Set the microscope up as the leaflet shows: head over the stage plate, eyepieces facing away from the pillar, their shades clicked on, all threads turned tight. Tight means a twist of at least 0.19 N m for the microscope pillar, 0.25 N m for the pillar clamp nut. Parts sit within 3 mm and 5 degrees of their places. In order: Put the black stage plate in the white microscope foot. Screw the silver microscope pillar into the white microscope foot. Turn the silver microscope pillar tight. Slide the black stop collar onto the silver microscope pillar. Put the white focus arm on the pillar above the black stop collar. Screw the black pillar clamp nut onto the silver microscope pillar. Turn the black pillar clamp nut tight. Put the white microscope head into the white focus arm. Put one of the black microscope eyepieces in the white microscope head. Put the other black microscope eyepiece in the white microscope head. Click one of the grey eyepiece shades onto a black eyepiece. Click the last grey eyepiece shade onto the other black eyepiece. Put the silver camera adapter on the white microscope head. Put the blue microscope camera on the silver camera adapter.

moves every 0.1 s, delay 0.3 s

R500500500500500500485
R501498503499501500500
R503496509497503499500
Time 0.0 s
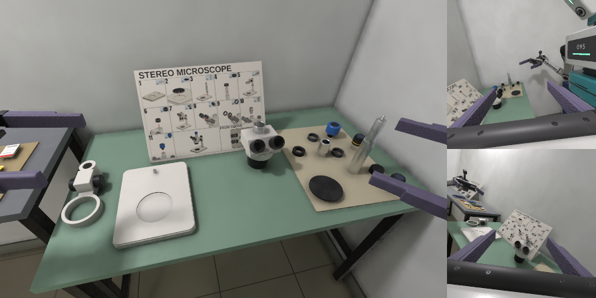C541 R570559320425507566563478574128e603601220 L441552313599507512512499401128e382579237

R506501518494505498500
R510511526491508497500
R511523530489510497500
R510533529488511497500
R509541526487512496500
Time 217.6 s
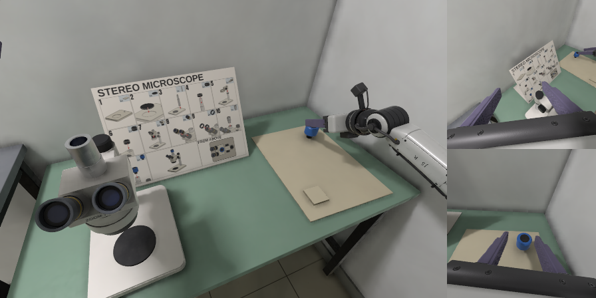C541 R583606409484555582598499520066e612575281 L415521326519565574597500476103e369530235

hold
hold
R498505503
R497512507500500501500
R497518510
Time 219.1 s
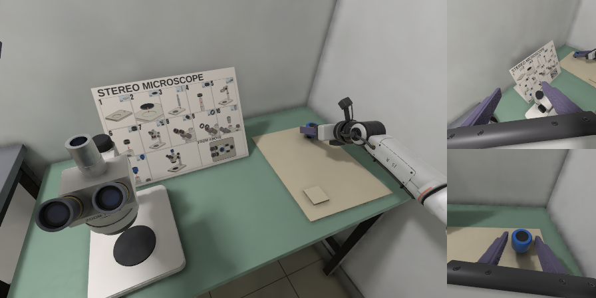C541 R583620418485554583598500518066e602578288 L415521326519565574597500476103e369530235

R500500500500500500460
R500500500500500500460
R500500500500500500490
R500500500500500500490
R500500500500500500490
hold
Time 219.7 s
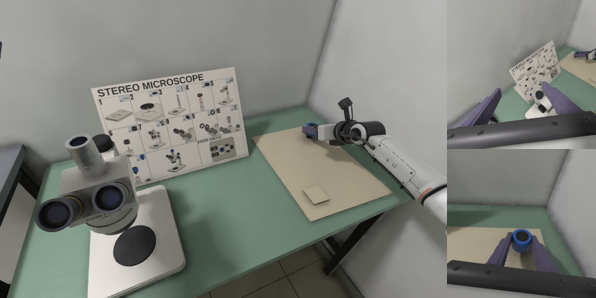C541 R583620418485554583598500518047e602578288 L415521326519565574597500476103e369530235

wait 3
R499492500
R497482498
R489471492
R479465484500498500500
R470465478500496500500
R464467474500495501500
R460469472500493501500
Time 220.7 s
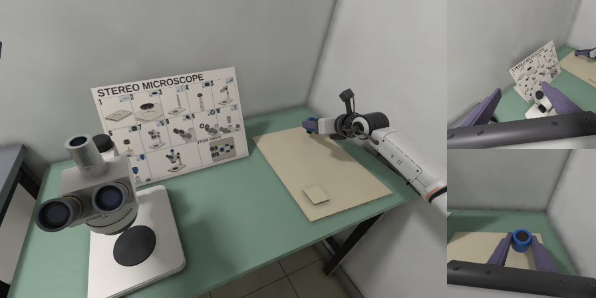C541 R581613416485554583598500518046e605577287 L415521326519565574597500476103e369530235

R458471471499492500500
R458473470499491500500
R457474470500491500500
R457475469500491500500
R456475469500490500500
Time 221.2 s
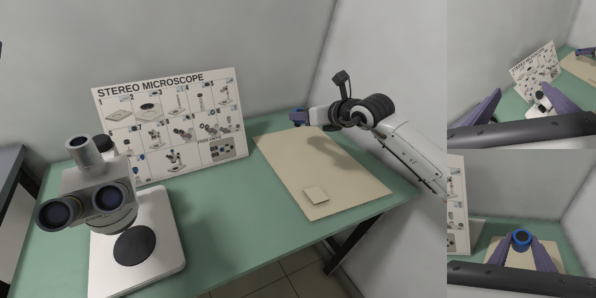C541 R562595402477554581596500527046e611575282 L415521326519565574597500476103e369530235

R456475469499490501500
R456476469499491501500
R456476469500491500500
R456477468500491500500
R456477468500490500500
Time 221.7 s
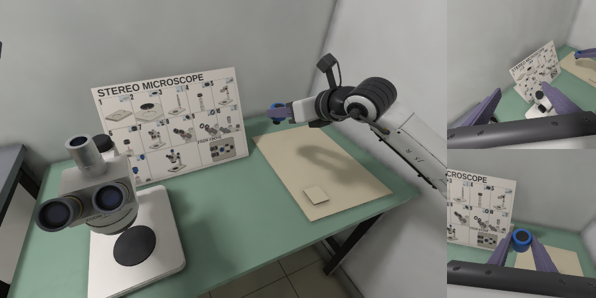C541 R537579384463554575590500544046e610574284 L415521326519565574597500476103e369530235

R456477468500490500500
R456477468500491500500
R456478468500491500500
R457478468500491501500
R457478468500491501500
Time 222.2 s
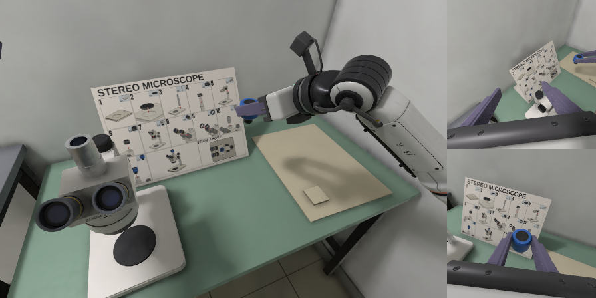C541 R513567366451554568581500559046e603572291 L415521326519565574597500476103e369530235

R456478468499491500500
R456478468500491500500
R457478468500491500500
R457478467500491500500
R457479467500491500500
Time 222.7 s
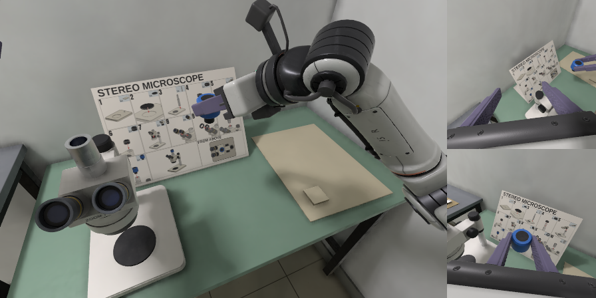C541 R489555349440555559570500571046e588568302 L415521326519565574597500476103e369530235

R457479468500491501500
R457479468500491501500
R457479467500491500500
R458479468500491500500
R460480470500492501500
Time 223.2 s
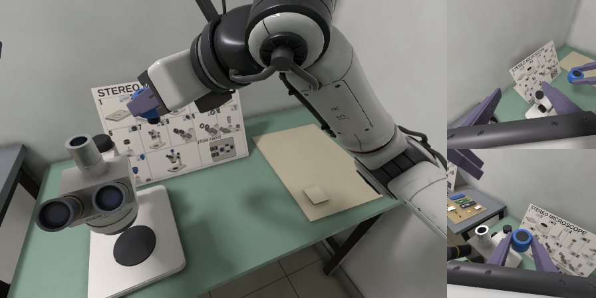C541 R466543331431554548557500582046e567559310 L415521326519565574597500476103e369530235

R470485477500494501500
R481491485500496501500
R491495493
hold
hold
